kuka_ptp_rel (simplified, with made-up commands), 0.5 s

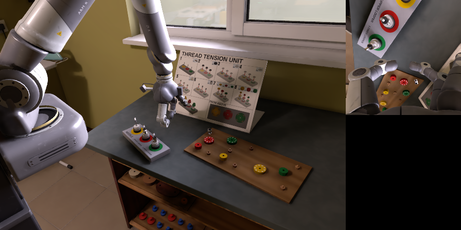R joints 25 41 31 120 -51 35 -1, 512 14 855, 0 0 -100, 88 48 0, 26, tips 0 -26 158, 30 125 157, 0 24 160, -30 125 157. Torso joints 800. Camera -31 -678 1406, 54 66 -51, 74 -67 -9

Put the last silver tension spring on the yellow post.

PTP_REL {A1 7.74, A2 14.69, A3 5.12, A4 -19.06, A5 -10.01, A6 12.04, A7 -51.79}
GRIP(26.1)
SET_index({index_x 0.0, index_y -1.4, index_z 0.8})
SET_torso({t1 -0.9})
